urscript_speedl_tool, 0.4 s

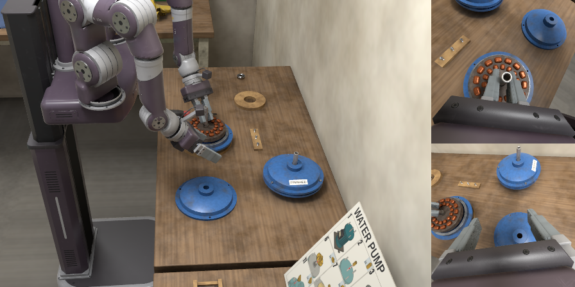R -2 913 1162, 65 70 30, 43 0 -91, 94. L -11 978 1409, 35 75 -56, -85 1 -52, 19. Base. Camera 1080, 1 61 79, 100 -2 0

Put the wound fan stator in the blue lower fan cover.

speedl(in_tool([0.000, 0.000, 0.000, 0.00, 0.00, 0.00]), a=5) # right
rq_move(0) # right
speedl(in_tool([-0.018, 0.003, 0.022, 0.00, 0.00, 0.00]), a=5) # left
rq_move(254) # left
set_base([0.000, 0.000, 0.000])
